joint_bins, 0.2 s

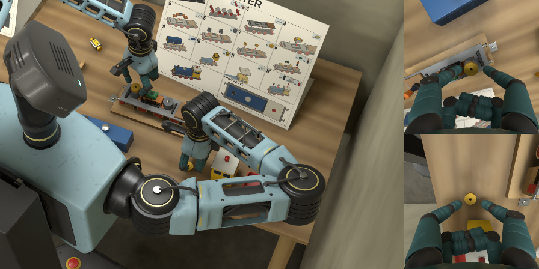R joints 87 56 -104 130 78 -79 65, 352 -171 42, 0 0 -100, 98 17 0, 32, tips 19 -24 131, 19 24 131, -19 -19 81, -19 12 105. L joints 116 18 -126 99 -67 62 143, 450 57 93, 0 1 -100, 24 97 1, 35, tips 18 27 131, 19 -24 132, -19 19 81, -19 -12 105. Torso joints 677. Base. Camera -388 -540 1459, 48 24 -84, 52 -85 6

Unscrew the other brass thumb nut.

128 128 128 128 128 128 128 74 128 128 128 128 128 128 128 128 128 128 128 128 128 128 128 128 128 128 128 91 128 122 128 128 130 128 128 128 128 128 128 128 128 128 128 128
